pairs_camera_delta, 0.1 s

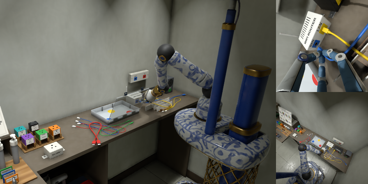R 37 67 1792, -51 39 76, 40 90 -20, 1, tips 0 -7 146, 9 4 147, -7 4 147. Base. Camera 1556, 5 -93 -36

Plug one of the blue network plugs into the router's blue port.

position x=+1 y=+1 z=+1 rotation rx=+0.1 ry=-0.1 rz=+0.2 grip=-1 thumb thumb_x=+0 thumb_y=+2 thumb_z=-1 index index_x=-6 index_y=-2 index_z=-3 middle middle_x=+5 middle_y=-3 middle_z=-3 | base forward=+0 left=+0 turn_left=+0.0
